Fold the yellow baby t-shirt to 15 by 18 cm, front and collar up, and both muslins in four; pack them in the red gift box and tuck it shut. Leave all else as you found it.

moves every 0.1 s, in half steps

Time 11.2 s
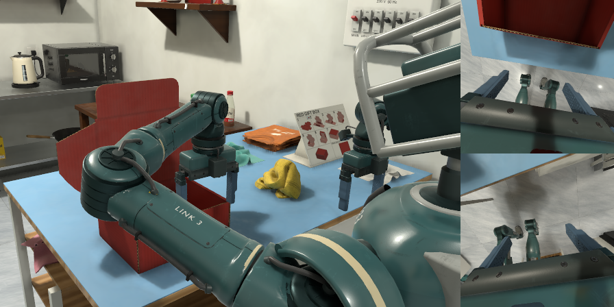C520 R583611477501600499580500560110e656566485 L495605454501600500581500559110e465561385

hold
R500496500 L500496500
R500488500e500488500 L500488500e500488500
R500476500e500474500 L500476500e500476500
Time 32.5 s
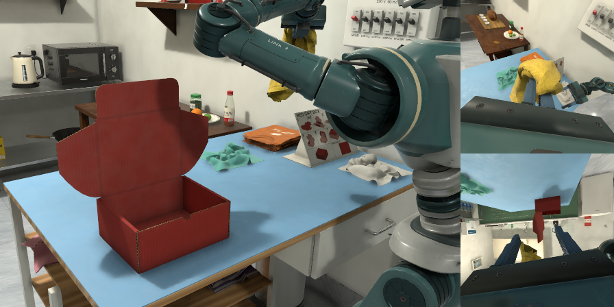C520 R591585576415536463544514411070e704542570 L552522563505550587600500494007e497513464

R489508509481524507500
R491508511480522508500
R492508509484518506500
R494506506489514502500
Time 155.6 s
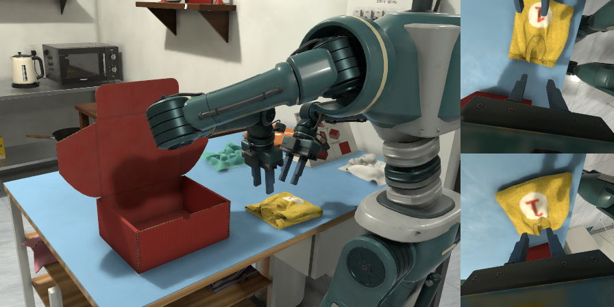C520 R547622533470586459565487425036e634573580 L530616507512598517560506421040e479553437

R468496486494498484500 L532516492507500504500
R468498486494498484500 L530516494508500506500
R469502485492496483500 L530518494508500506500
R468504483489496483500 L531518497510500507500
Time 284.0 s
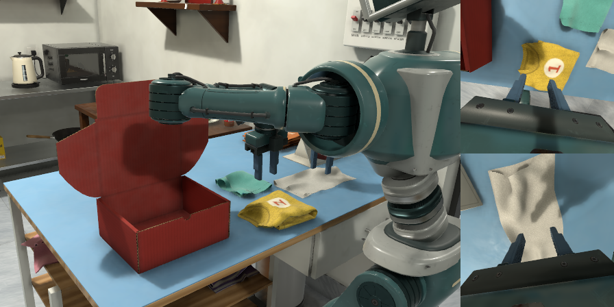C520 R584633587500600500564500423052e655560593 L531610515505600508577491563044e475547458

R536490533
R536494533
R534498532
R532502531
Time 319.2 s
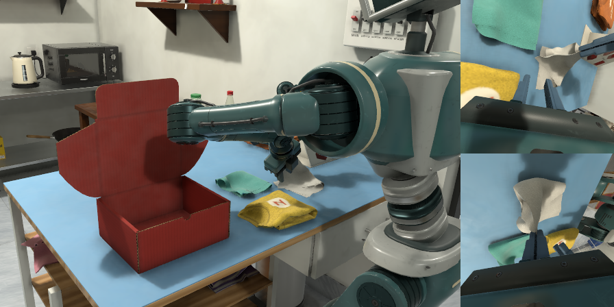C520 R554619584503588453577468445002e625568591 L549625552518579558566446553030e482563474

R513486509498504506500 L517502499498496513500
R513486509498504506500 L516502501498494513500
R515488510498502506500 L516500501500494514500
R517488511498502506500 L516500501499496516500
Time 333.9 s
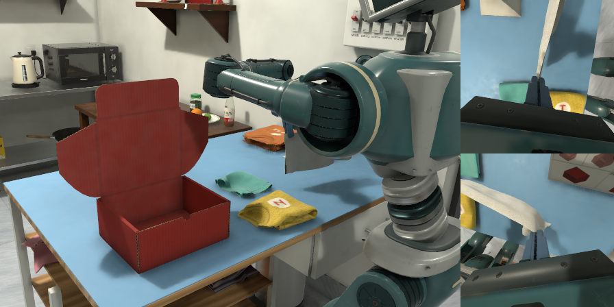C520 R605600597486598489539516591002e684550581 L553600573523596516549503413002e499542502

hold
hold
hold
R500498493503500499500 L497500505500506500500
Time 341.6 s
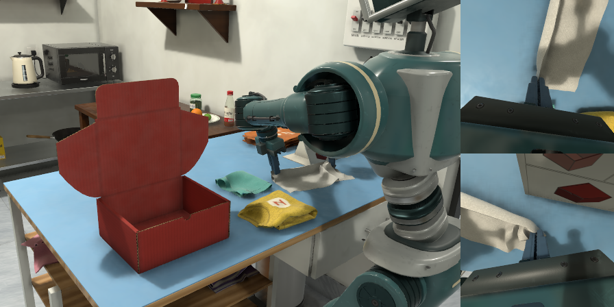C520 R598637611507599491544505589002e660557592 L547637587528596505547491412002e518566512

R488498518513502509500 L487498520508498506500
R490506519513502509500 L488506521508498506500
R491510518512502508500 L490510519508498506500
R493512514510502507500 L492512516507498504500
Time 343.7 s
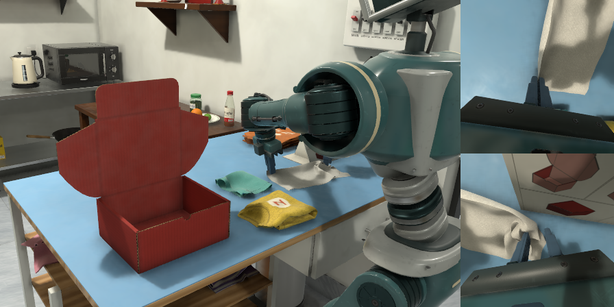C520 R595638616498600503546498589030e663558591 L544639593522597512549500413002e522567514

R504470501502506501500
R507464497501510503500
R507466493501514503500
R507466490500518500500
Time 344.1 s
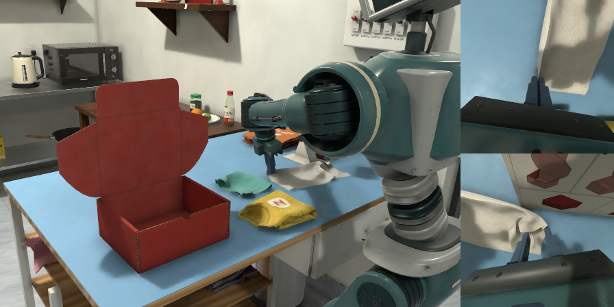C520 R597632615497600504551498586030e667555590 L544639593522597512549500413002e522567514

R511468483498524499500
R517474478497528501500
R518484476496528499500
R514492478497530498500
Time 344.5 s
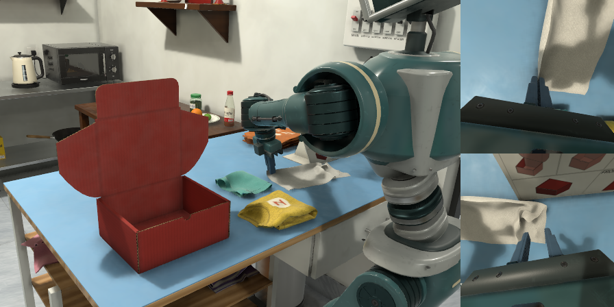C520 R599626611497600503567499575030e671553589 L544639593522597512549500413002e522567514

R510498481497530498500
R509502482496530499500
R507504486496524499500
R505504489497518498500
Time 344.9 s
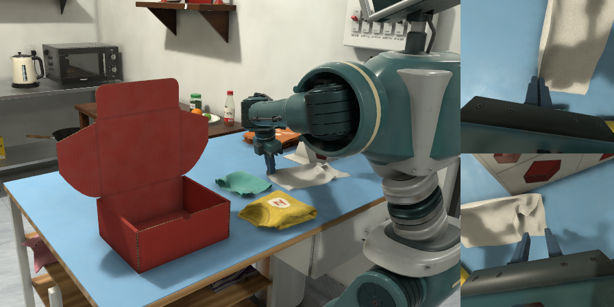C520 R602625607499600501583500556030e673553588 L544639593522597512549500413002e522567514

hold
R501500498500502500500
R500500500
hold
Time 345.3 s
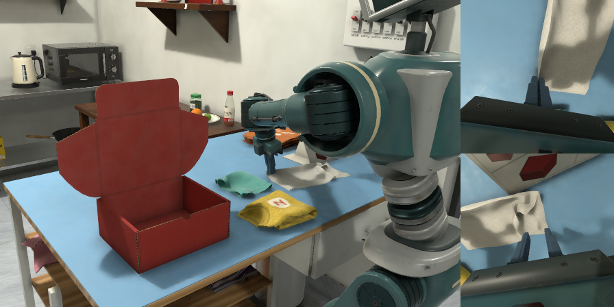C520 R602626606500600500585500552030e673553588 L544639593522597512549500413002e522567514

R500500500500500500526
R499500502500508500500
R496500502500516500500
R493502503500524500500e492494504
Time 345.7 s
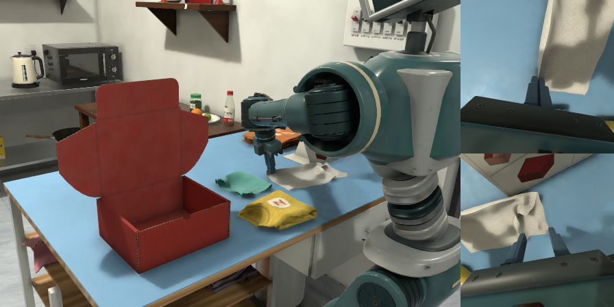C520 R602626606500600500588500547049e672554588 L544639593522597512549500413002e522567514

R493502503500532500500
R494502506500534500500
R494504506498534499500
R492504504500536500500
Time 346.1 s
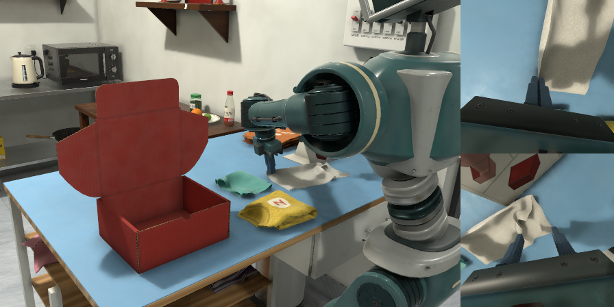C520 R601626607500600500597500523056e670553589 L544639593522597512549500413002e522567514

R492504504500536500500
R493504503499534502500
R495504504499534502500
R494504506500536500500
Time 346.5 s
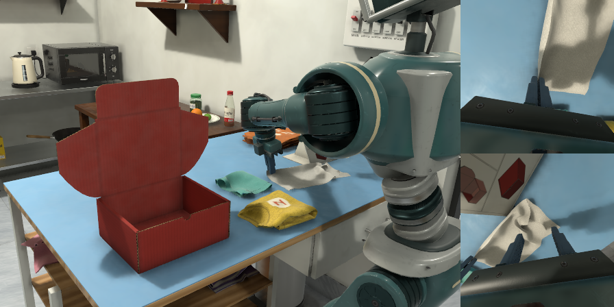C520 R599627608500600500600500496056e669554589 L544639593522597512549500413002e522567514

R492506504500536500500
R492506504500534500500
R494506506500534500500
R494506506500534500500
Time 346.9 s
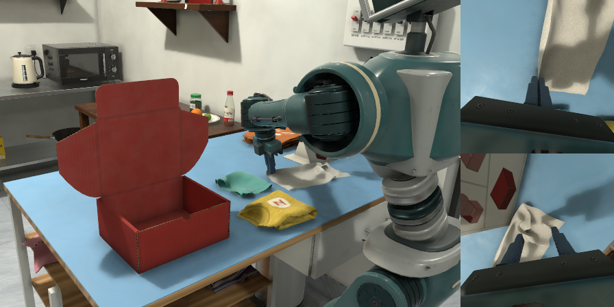C520 R598628609500600500596500472056e667555590 L544639593522597512549500413002e522567514

R492508504500534500500
R491510506500536500500
R493510507500536500500
R495512504500534500500
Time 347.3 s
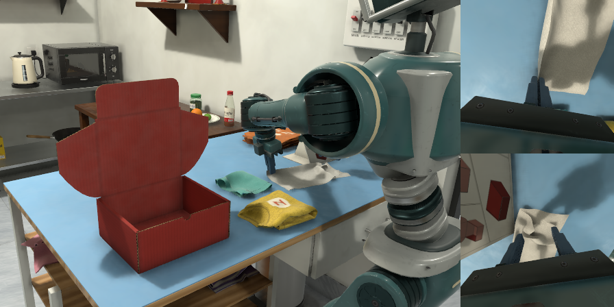C520 R596630611500600500583499444056e665557591 L544639593522597512549500413002e522567514

R496514502500534500500
R496514502500532500500e494502501
R494518501500530500500e491498503
R497528501500522500500e492506502
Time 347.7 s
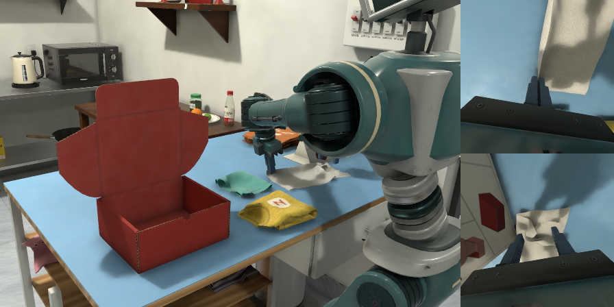C520 R595634611501600499566499425056e663557591 L544639593522597512549500413002e522567514

R497534501502514501500
R498534499502508501500
R500526500500506500500
R500514500
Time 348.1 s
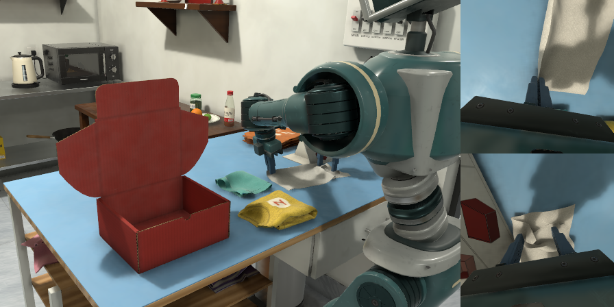C520 R595641611500600500560500420056e661560591 L544639593522597512549500413002e522567514

hold
R500500500
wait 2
R500508500
R500514500
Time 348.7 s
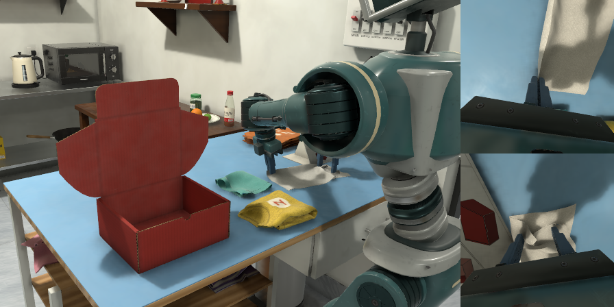C520 R594642611500600500560500420056e661560591 L544639593522597512549500413002e522567514

R500514500
R500510500
hold
R500508500
hold
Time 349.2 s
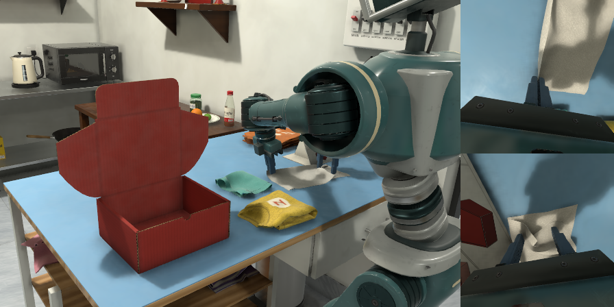C520 R594643611501600500560499420056e661561591 L544639593522597512549500413002e522567514

hold
R506508499500492500528
R512510496500478500500
R519510496500468500500
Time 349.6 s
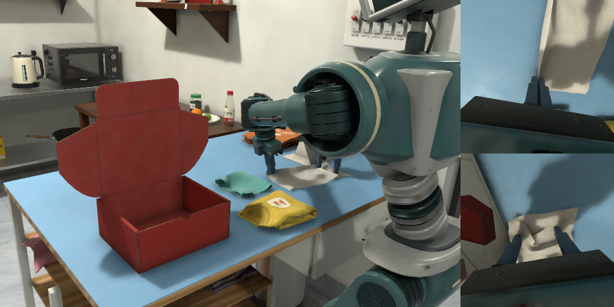C520 R595643611500600499568499427070e661561591 L544639593522597512549500413002e522567514

R524508499500464500500
R521508502501472498500
R512508501501486498500
R504510501
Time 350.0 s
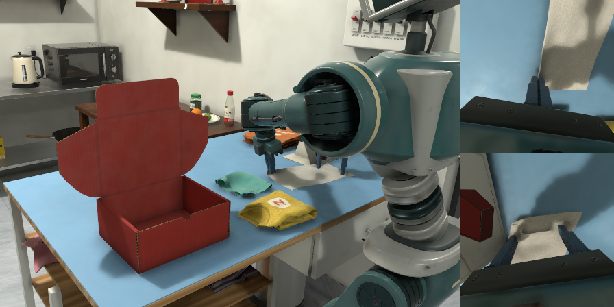C520 R598643611501600500579499439083e664560590 L544639593523597512549500413002e522567514

R504508501
hold
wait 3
L499500502502500501524
L499500502502502501500
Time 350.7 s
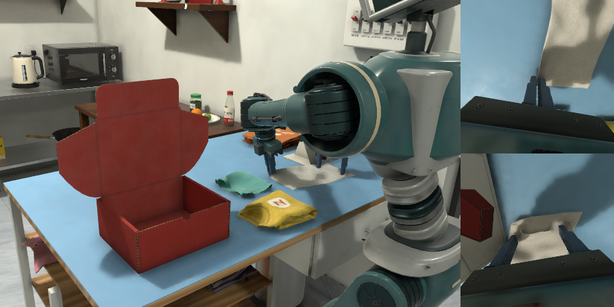C520 R598643611501600500579499439084e664560590 L543639593522597513548501413010e522567514

L500500500
hold
hold
hold
hold
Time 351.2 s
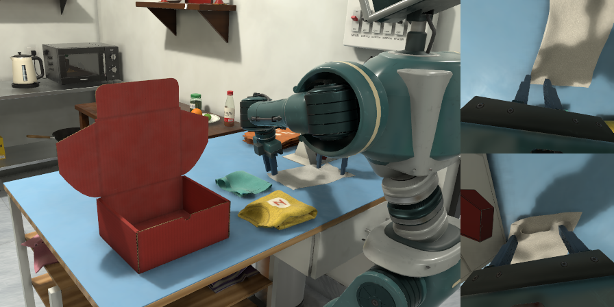C520 R598643611501600500579499439084e664560590 L544639593522597513548501412026e521567513

L506504494499500502500
L511506491498500503500
L509506487497500505500e491490499
L504506483496500509500
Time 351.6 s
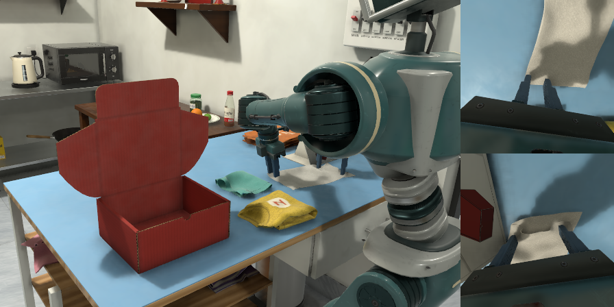C520 R598643611501600500579499439084e664560590 L545640590519598511548501412026e520566513

L492506480494500513500
L481504478493500517500
L483496482494500513500
L492486490497498505500
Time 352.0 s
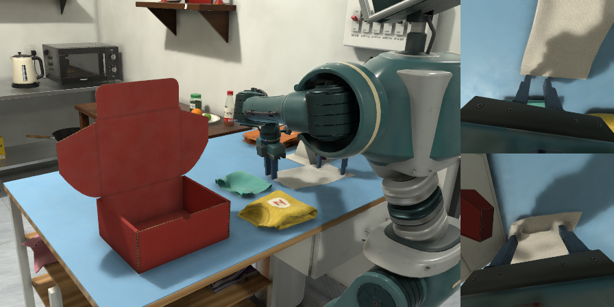C520 R598643611501600500579499439084e664560590 L542640586509599508548502412026e518563513

L495476497499496502500
L498470499499496502500
L498470499500494500500
L500470500498494499500
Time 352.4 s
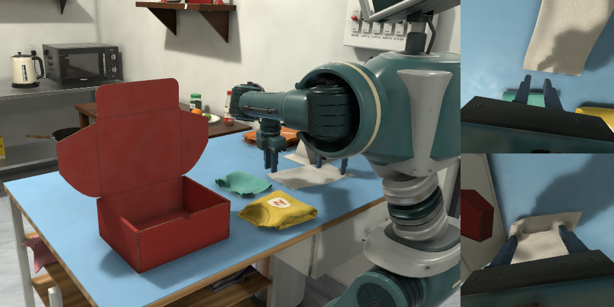C520 R598643611501600500579499439084e664560590 L541634585508599508551502414026e515560512

L501470498497492498500
L506472499498490496500
L506474499498488496500
L507474500498488496500
